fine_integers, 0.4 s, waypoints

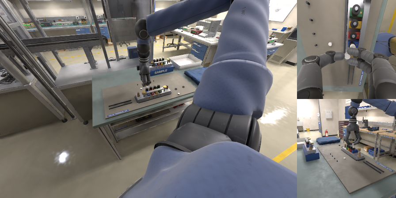R 562 -525 126, 1 1 -100, -89 45 -1, 6, tips 0 -16 158, 15 11 160, -15 14 160. Base. Head -48 44. Camera 108 -69 585, 48 -53 -70, -74 -67 0
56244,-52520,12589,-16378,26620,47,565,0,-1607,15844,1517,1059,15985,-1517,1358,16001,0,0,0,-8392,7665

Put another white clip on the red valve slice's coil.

52539,-56133,11262,-16447,26762,19,0,0,-1391,15752,1517,953,15936,-1517,978,15812,-1,-1,1,-8380,7665
